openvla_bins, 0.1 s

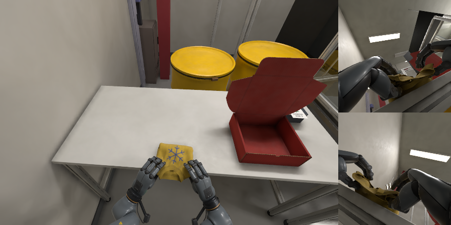R 82 241 643, -45 -50 74, -9 -80 -59, 28, tips 17 26 123, 26 69 125, 6 71 124, -14 68 121. L -36 235 650, 61 -41 67, -12 80 59, 28, tips 17 -24 124, 25 -69 124, 6 -68 125, -14 -68 121. Base. Head 7 46. Camera 668, 0 -70 -72

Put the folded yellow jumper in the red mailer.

128 129 129 128 128 128 59 128 129 128 128 128 128 128 128 128 128 127 128 128 129 128 128 128 128 56 128 127 128 128 129 128 128 128 128 128 128 128 128 128 128 128 128
